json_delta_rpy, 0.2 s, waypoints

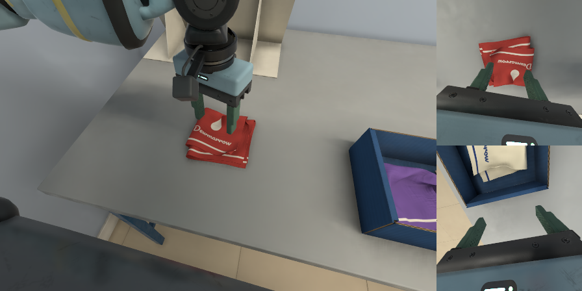R 450 -526 114, 1 0 -100, 100 1 1, 100. L 479 86 81, -1 -3 -100, 32 95 -3, 61. Base. Head 14 55. Camera 229 17 365, 55 14 -82, 24 -97 0

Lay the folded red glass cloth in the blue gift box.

{"right": {"position": {"x": 0.1, "y": 0.2, "z": 0.5}, "rotation": {"roll": -0.4, "pitch": 0.4, "yaw": 0.0}}, "left": {"position": {"x": 17.5, "y": 21.2, "z": 4.9}, "rotation": {"roll": -0.3, "pitch": 0.1, "yaw": 6.9}}, "base": {"forward": 0.0, "left": 0.3, "turn_left": 0.0}, "head": {"pan": 0.3, "tilt": -0.1}}
